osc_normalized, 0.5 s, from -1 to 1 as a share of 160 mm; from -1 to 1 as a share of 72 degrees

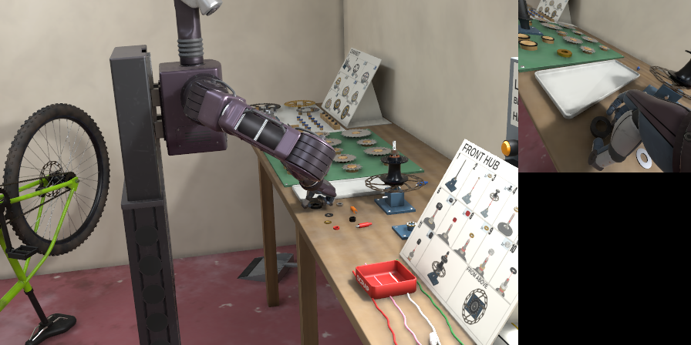R 360 -25 4, -15 35 -93, 92 39 0, 27, tips 13 11 91, 13 66 92, 5 37 62, -8 33 55, -18 33 49. Base. Camera -22 -1746 673, 12 94 -30, 99 -15 -6

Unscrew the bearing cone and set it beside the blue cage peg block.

[0.002, -0.002, 0.145, 0.000, 0.000, 0.000, 0.31, 0.000, 0.000, 0.000, 0.000, 0.000, 0.000, 0.000, 0.000, 0.000, 0.000, 0.000, 0.000, 0.000, 0.000, 0.000, 0.000, 0.000, 0.000]
